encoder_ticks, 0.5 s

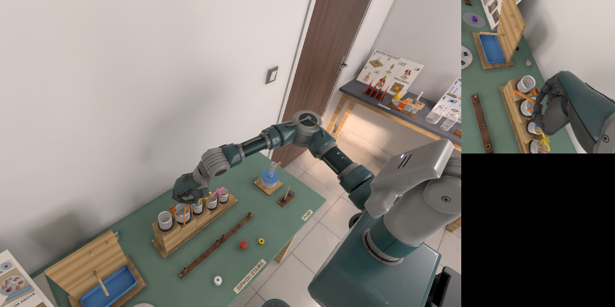R joints 99 16 -102 91 78 -52 43, 556 131 274, -8 -1 -100, 76 64 -7, 0, tips 18 37 106, 19 52 108, 7 44 63, -10 42 56, -22 42 51. Torso joints 762. Base. Camera 138 408 1005, 47 -54 -69, -70 -71 8
3171,2232,886,3085,2938,1452,2533,0,18,37,106,19,52,108,7,44,63,-10,42,56,-22,42,51,762,0,0,2048

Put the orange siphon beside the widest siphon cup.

3206,2134,860,2992,2863,1298,2939,0,18,42,103,20,47,104,7,44,63,-11,42,57,-22,42,51,762,0,0,2048
